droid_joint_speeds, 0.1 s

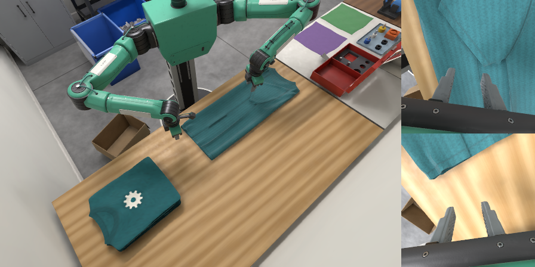R joints 96 53 -100 111 -84 87 -28, 522 -256 912, -10 -1 -99, 99 -7 -10, 42. L joints 103 52 -108 124 101 -82 -25, 436 214 922, -16 0 -99, 98 -9 -16, 42. Torso joints 582. Base. Camera 1143 -332 1900, -49 16 -86, 41 91 -7

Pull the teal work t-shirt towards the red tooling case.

[0.01, 0.03, 0.00, 0.16, -0.14, -0.07, 0.69, 0.62, -0.09, -0.43, 0.14, -0.42, -0.05, -0.02, -0.51, 0.62, 0.001, 0.000, 0.000, 0.00]
